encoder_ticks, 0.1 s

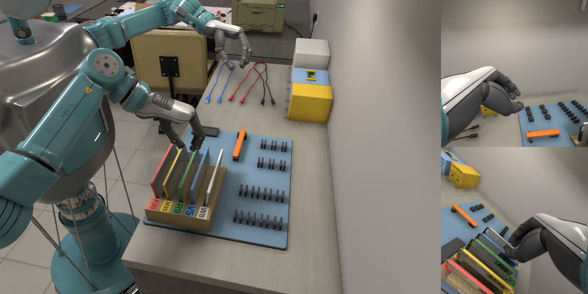R joints 98 34 -66 116 57 -91 66, 523 -80 166, 15 10 -98, 97 18 17, 14, tips 15 33 124, 21 62 125, 4 61 125. L joints 105 67 -75 124 58 -58 95, 554 204 228, 40 -57 -72, -91 -31 -26, 15, tips 14 -32 124, 21 -62 125, 5 -62 125. Torso joints 270. Base. Camera 751 -537 586, -24 72 -65, 95 31 0
3159,2433,1299,3373,2695,1016,2800,14,15,33,124,21,62,125,4,61,125,3243,2808,1194,3454,2705,1394,3129,15,14,-32,124,21,-62,125,5,-62,125,270,0,0,2048

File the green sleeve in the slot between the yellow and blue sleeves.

3130,2519,1363,3387,2731,1084,2804,15,15,32,124,21,62,125,4,61,125,3244,2808,1194,3454,2706,1394,3128,15,14,-32,124,21,-62,125,5,-62,125,270,0,0,2048
